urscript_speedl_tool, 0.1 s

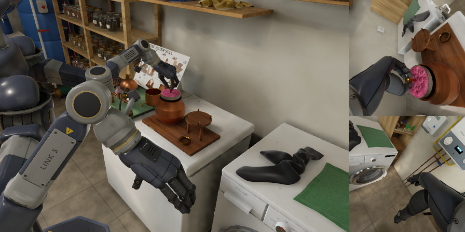R -16 396 340, 4 100 3, 96 -3 -29, 96, tips 15 -12 123, 21 106 124, 4 106 125, -13 107 122, -28 104 102. L -8 504 1089, 20 93 32, -90 5 44, 9, tips 14 -34 123, 24 -56 125, 4 -59 125, -10 -43 56, -22 -42 51. Base. Camera 712, 1 53 85, 100 -2 0

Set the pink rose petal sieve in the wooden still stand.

speedl(in_tool([0.000, 0.000, 0.000, 0.00, 0.00, 0.00]), a=5) # right
rq_move(0) # right
set_thumb([0.000, 0.000, 0.000]) # right
set_index([0.000, 0.000, 0.000]) # right
set_middle([0.000, 0.000, 0.000]) # right
set_ring([0.000, 0.000, 0.000]) # right
set_little([0.000, 0.000, 0.000]) # right
speedl(in_tool([0.005, -0.004, 0.020, 0.00, 0.00, 0.00]), a=5) # left
rq_move(254) # left
set_thumb([0.000, 0.000, 0.000]) # left
set_index([0.000, 0.000, 0.000]) # left
set_middle([0.000, 0.000, 0.000]) # left
set_ring([0.000, 0.000, 0.000]) # left
set_little([0.000, 0.000, 0.000]) # left
set_base([0.000, 0.000, 0.00])
